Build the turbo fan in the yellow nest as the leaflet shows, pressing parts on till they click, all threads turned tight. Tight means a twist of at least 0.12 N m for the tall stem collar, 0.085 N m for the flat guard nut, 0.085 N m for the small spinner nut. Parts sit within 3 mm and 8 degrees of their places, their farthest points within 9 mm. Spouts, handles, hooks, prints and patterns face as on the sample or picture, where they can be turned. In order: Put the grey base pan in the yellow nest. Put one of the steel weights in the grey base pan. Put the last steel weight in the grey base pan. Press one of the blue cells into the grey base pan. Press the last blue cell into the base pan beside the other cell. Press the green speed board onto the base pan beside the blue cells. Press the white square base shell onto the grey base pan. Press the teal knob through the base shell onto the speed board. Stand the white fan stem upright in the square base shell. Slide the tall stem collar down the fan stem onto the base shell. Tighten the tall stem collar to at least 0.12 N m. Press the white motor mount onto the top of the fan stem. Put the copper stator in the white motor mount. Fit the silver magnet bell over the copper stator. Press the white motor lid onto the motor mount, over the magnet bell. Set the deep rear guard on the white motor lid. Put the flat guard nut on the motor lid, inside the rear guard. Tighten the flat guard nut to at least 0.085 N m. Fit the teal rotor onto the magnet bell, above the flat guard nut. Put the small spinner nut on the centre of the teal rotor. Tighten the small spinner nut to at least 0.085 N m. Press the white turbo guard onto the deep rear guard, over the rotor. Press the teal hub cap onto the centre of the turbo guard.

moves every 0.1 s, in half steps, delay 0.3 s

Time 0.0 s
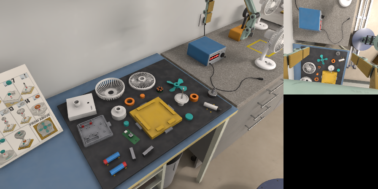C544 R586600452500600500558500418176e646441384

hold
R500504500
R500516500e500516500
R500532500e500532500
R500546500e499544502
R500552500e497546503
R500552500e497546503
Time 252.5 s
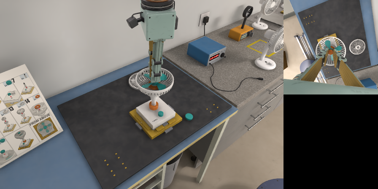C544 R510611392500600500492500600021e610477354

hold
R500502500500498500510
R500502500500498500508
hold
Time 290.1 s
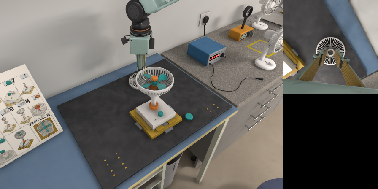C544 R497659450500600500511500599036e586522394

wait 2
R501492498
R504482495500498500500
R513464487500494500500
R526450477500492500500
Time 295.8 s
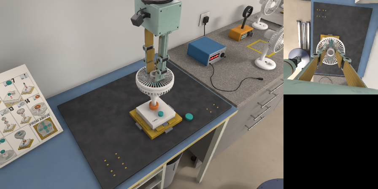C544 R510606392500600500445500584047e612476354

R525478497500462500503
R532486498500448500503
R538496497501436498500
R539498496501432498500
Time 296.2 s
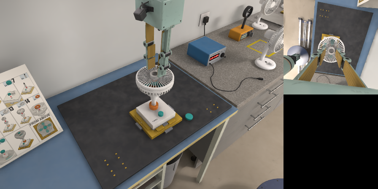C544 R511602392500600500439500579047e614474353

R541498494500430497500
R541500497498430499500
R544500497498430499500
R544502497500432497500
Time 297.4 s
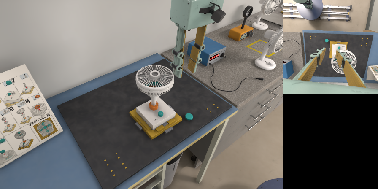C544 R537603389499600500416499445050e633462349

R518608499500468500500
R518608497500470500500
R520608498500470500500
R520608498500470500500
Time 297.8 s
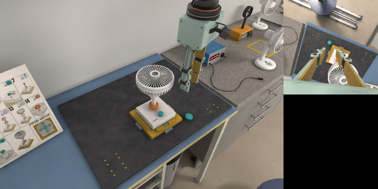C544 R542616389500600500435500424050e631464351

R518602499502472501500
R514588498502476501500
R511566499502482501500
R507542501500488500500
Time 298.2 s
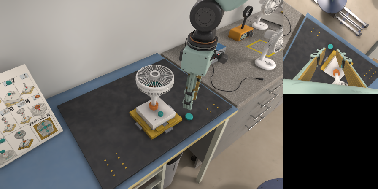C544 R546642389500600500456500410050e621471356

R503518500
R500504500
hold
hold
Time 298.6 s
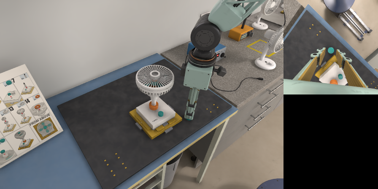C544 R548654388500600500467500406050e614476359

hold
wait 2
R500518500
R501532498
R500536497
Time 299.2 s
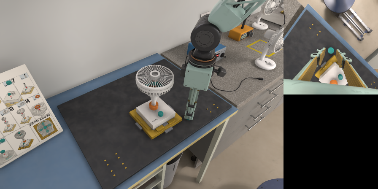C544 R548654388500600500467500406050e614476359

R500522500
R500510500
hold
R500500500
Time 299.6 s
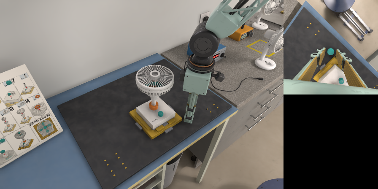C544 R548660388501600500467500406050e610479360

R500502500502500501471
R500502500
hold
hold
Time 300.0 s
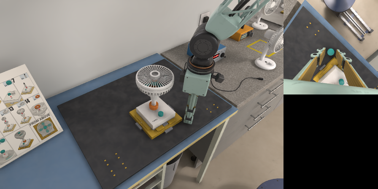C544 R548661388500600500467500406050e610480361

hold
hold
hold
hold
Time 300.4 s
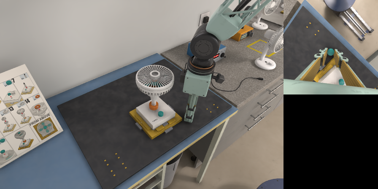C544 R548661388500600501467501406030e610479360

R500492500
R500480500
R500462500
R499448502
R496430499
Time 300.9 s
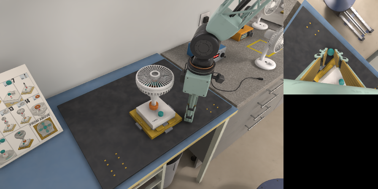C544 R548661388500600501467501406030e610479360

R490420500
R483408502498500499500
R476402504
R472396503
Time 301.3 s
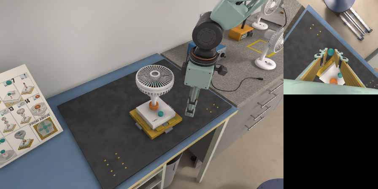C544 R548650388499600501467501406030e616474358

R470394502
R470396502
R469396503
R459406503
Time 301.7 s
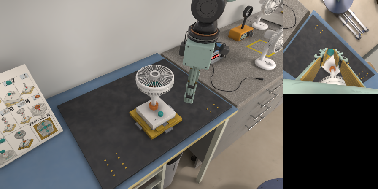C544 R544633389499600500467500406030e625467353

R445418505
R425442507
R411464508
R404486511502500501500
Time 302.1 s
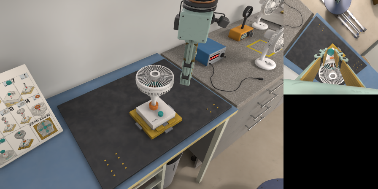C544 R537608389499600500467500406030e631464350

R410498510
R434508506
R456510503
R480506502
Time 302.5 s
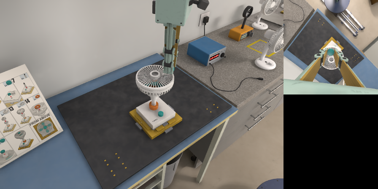C544 R520599391501600500467501406030e621469351

hold
R500502500
hold
hold
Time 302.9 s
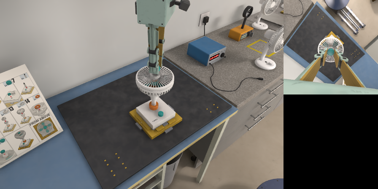C544 R511600392501600501467501406030e614475353

hold
hold
hold
hold
R500510500
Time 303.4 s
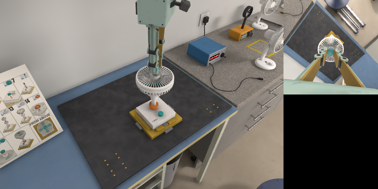C544 R510600392500600501467501406030e614474353

R500518500
R500520500
R501512498
hold
R500502500
hold
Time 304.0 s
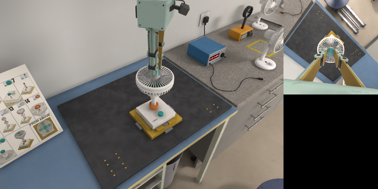C544 R510603392500600501467501406030e613475353

hold
R500510500
R500520500
R500524500
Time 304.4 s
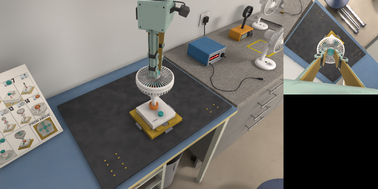C544 R510604392500600501467501406030e613475353

R500528500
hold
hold
R500534500
